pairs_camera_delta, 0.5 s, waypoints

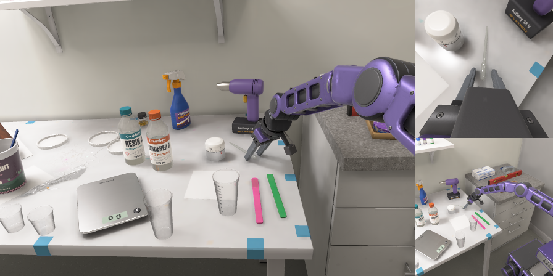R 145 51 1039, -22 54 81, 86 -28 42, 36. Camera 532, -8 -89 -44

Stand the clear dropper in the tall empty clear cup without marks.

position x=-2 y=-1 z=-5 rotation rx=-0.6 ry=+0.6 rz=+0.0 grip=-26
